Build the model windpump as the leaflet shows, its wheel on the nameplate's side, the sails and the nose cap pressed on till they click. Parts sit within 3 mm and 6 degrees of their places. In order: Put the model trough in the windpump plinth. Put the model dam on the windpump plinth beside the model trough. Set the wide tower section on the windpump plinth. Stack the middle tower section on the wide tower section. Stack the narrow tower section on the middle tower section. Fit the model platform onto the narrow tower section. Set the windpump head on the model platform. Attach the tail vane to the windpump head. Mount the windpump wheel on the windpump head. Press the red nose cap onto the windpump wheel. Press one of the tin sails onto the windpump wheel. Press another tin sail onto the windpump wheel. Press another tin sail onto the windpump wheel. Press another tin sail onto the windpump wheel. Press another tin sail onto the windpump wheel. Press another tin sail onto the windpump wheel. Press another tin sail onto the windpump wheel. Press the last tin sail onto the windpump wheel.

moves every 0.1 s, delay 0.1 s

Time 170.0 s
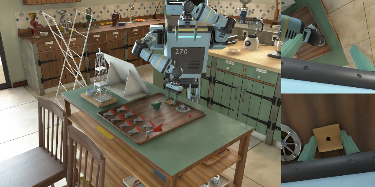C524 R549704672481597483434501575055e497619713 L573604704501600500600499499110e643580713

R499479499
R494463499
R486452501
R475446502
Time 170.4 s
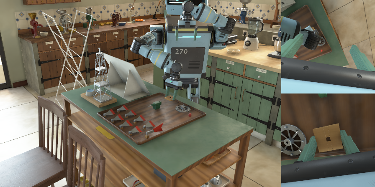C524 R546690672482597482434501575055e492611715 L573604704501600500600499499110e643580713

R465445502501501500500
R458448502
R455450502e467475528
R453452503
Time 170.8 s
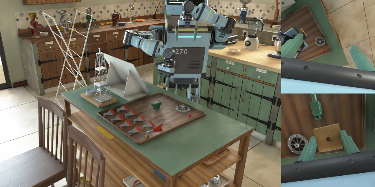C524 R529667673482597483434501575055e477600726 L573604704501600500600499499110e643580713

R452453503500501501500
R451454503
R450455503
R449456503501501500500
